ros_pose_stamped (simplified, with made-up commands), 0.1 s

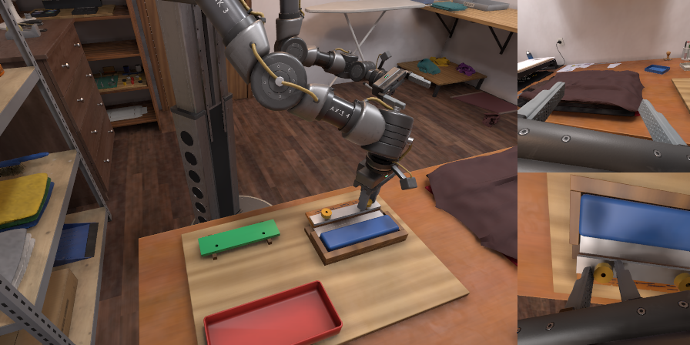R 530 -100 818, 0 0 -100, -31 -95 0, 33. L 529 296 968, 93 -36 -7, -36 -86 -37, 110. Base. Camera 580 -706 1364, -42 65 -64, 84 54 0
right_pose: {position: {x: 0.5298, y: -0.0999, z: 0.8183}, orientation: {x: -0.988, y: 0.155, z: 0.002, w: 0.002}}
right_gripper: {position: 0.0325}
left_pose: {position: {x: 0.5292, y: 0.2956, z: 0.9682}, orientation: {x: -0.681, y: 0.268, z: -0.682, w: 0.001}}
left_gripper: {position: 0.1100}
base: {forward: 0.0000, left: 0.0000, turn_left: 0.000}

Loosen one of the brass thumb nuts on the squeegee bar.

right_pose: {position: {x: 0.5295, y: -0.0992, z: 0.8180}, orientation: {x: -0.916, y: 0.401, z: 0.000, w: 0.001}}
left_pose: {position: {x: 0.5292, y: 0.2955, z: 0.9682}, orientation: {x: -0.681, y: 0.268, z: -0.682, w: 0.001}}
